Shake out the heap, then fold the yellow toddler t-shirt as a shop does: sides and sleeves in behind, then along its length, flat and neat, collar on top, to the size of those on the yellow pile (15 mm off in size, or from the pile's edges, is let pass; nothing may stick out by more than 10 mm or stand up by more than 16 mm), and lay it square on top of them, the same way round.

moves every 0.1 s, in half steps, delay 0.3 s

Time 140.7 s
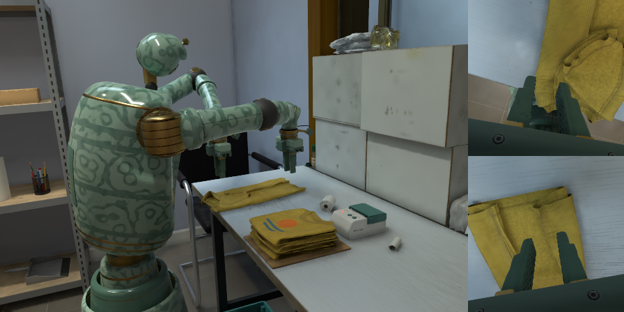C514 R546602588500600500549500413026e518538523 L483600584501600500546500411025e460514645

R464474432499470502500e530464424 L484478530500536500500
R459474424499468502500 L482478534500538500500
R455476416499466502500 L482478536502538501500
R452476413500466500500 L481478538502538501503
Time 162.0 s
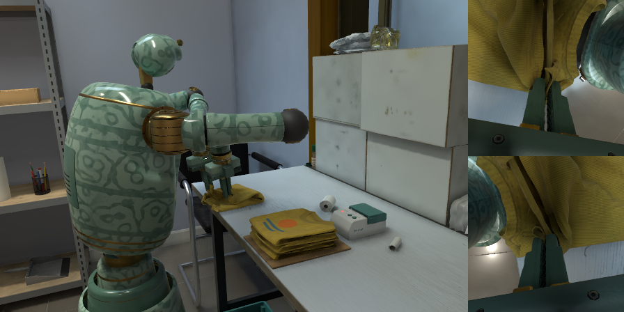C514 R488611553509599513587486548003e535543496 L472610576516599500413514452005e454533644

R519498511 L519500511 B489500500
R521500512 L521500512 B487500500
R523500513 L523498513 B486500500
R524498514 L524498514503500499500 B486500500
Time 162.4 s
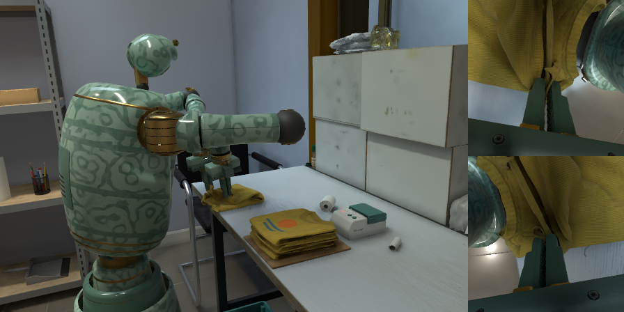C514 R488611553509599513587486548003e532543493 L473610576515599500413514452005e450533643

R526498515 L526500515 B486500500
R526498515 L526500515 B485500500
R528498516 L526500515 B484500500
R528498516 L528498516 B483500500
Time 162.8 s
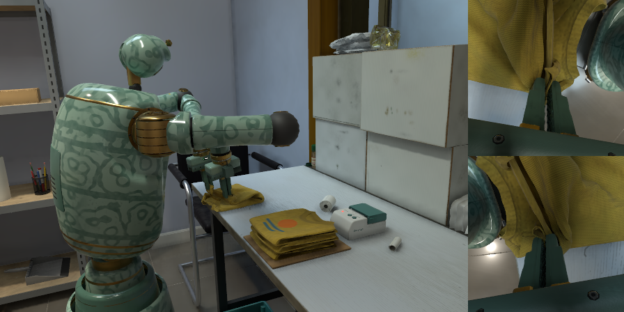C514 R488611553509599513587486548003e527544489 L473610576515599501413514452005e444534642

R528500516501500498500 L528498516 B483500500
R530500517 L528500516 B483500500
R530498517 L528500516 B483500500
R530498517 L530500517 B483500500
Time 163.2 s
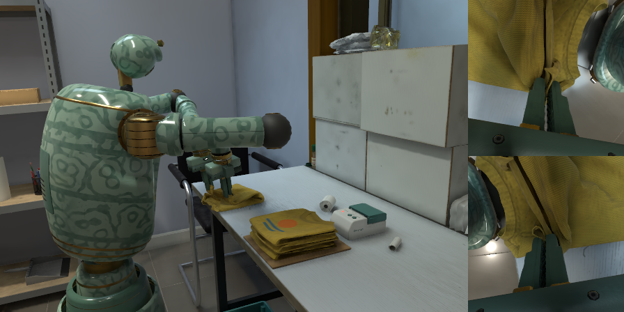C514 R489611553509599513587486548003e521544484 L473610576515599501413514452005e437534639

R528498516 L528498516 B483500500
R528500516 L528500516 B484500500
R526500515 L526500515 B484500500
R525498516 L526500515 B485500500
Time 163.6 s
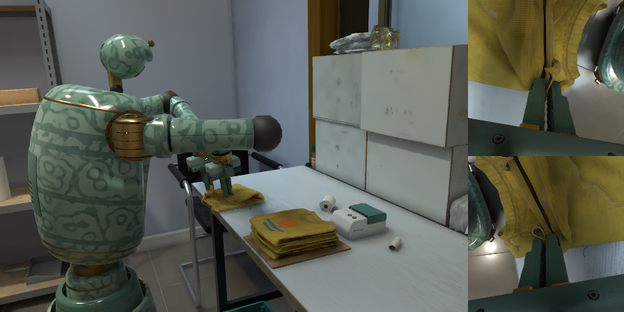C514 R489611553509599513587486548003e514544481 L473610576515599501413514452005e430535636

R524498514 L524498514 B486500500
R523500513 L523498513 B486500501
R521500512 L521500512 B487500501
R519498511 L519500511 B488500500
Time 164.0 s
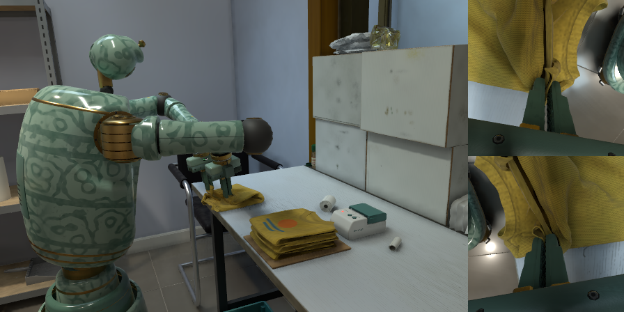C514 R488611553509599513587486548003e508545478 L473610576515599501413514452005e424536633

R519498511 L517500510 B489500499
R516498509 L516498509 B491500500
R514498508 L514498508 B492500500
R512500507 L512500507 B493500500
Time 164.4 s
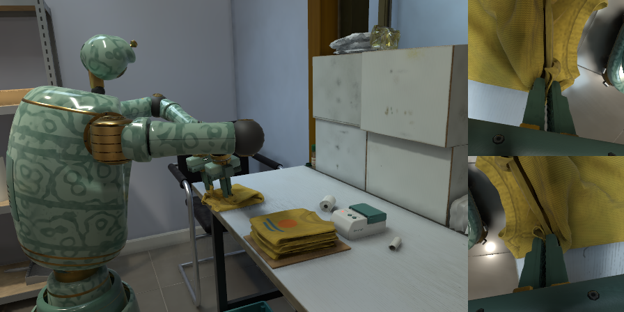C514 R488611553509599513587486548003e503546477 L472610576515599501413514452005e419537630

R509500505 L510498503 B494500500
R505498503 L507498504 B496500500
R503498502 B497500500
L502500501
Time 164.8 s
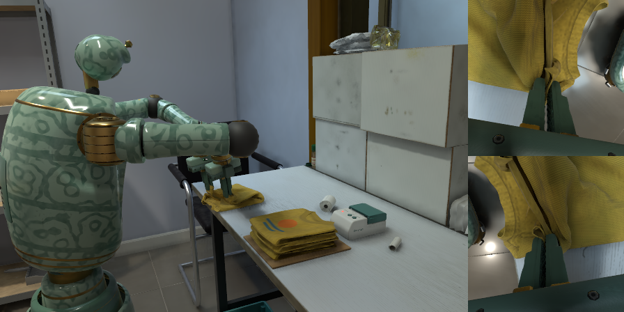C514 R488611553509599513587486548003e500546476 L472610576515599501413514452005e417538628

R500498500
hold
hold
hold
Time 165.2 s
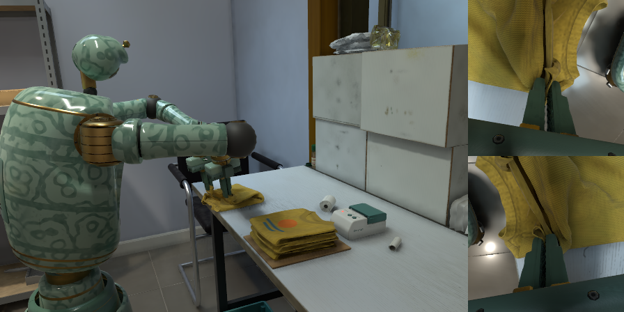C514 R488611553509599513587486548003e499546475 L472610576516599501413514452005e416538627

R503488502501500498500 L507488504501500498500
R509474505503500495500 L516476509503500495500
R517460507505500491500 L525460512505500491500
R522450510506502490500 L534450517506498490500
